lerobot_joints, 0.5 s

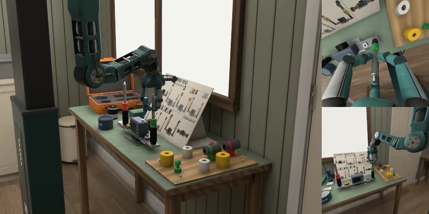R joints -15 -6 112 16 -70 156, 387 113 189, 0 0 -100, -78 -63 0, 11, tips 0 -15 152, 12 7 151, -12 7 152. Torso joints 836. Base. Camera -346 -1297 635, 46 85 -27, 88 -48 0
{"j1.pos": -15.1, "j2.pos": -5.8, "j3.pos": 112.3, "j4.pos": 16.1, "j5.pos": -69.8, "j6.pos": 155.8, "grip.pos": 8, "thumb_x.pos": 0.0, "thumb_y.pos": -15.3, "thumb_z.pos": 151.6, "index_x.pos": 11.5, "index_y.pos": 6.7, "index_z.pos": 151.4, "middle_x.pos": -11.7, "middle_y.pos": 6.7, "middle_z.pos": 151.7, "t1.pos": 836.2, "forward.pos": 0.0, "left.pos": 0.0, "turn_left.pos": 0.0}

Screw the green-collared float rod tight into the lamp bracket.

{"j1.pos": -7.8, "j2.pos": 4.6, "j3.pos": 100.8, "j4.pos": 41.3, "j5.pos": -103.9, "j6.pos": 97.8, "grip.pos": 9, "thumb_x.pos": 0.0, "thumb_y.pos": -16.9, "thumb_z.pos": 151.8, "index_x.pos": 13.4, "index_y.pos": 7.9, "index_z.pos": 151.9, "middle_x.pos": -11.7, "middle_y.pos": 6.8, "middle_z.pos": 151.8, "t1.pos": 836.2, "forward.pos": 0.0, "left.pos": 0.0, "turn_left.pos": 0.0}
